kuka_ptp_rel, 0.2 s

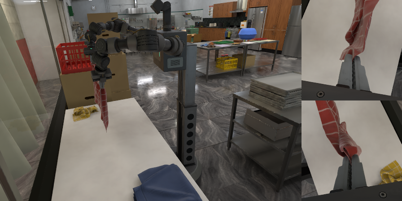R joints 114 12 -112 72 -51 38 77, 635 -30 1312, 4 47 -88, 100 -6 1, 3. L joints 112 53 -114 95 -56 28 -117, 568 315 1235, 12 -48 -87, -97 -24 0, 2. Torso joints 939. Base. Camera 475 1471 1604, -16 -90 -40, -98 20 -5

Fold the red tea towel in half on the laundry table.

R: PTP_REL {A1 -1.53, A2 -1.58, A3 -2.61, A4 -1.70, A5 0.58, A6 1.94, A7 -5.57}
R: GRIP(5.5)
L: PTP_REL {A1 1.72, A2 -1.20, A3 -1.64, A4 -3.17, A5 -2.87, A6 2.41, A7 -4.77}
L: GRIP(5.4)
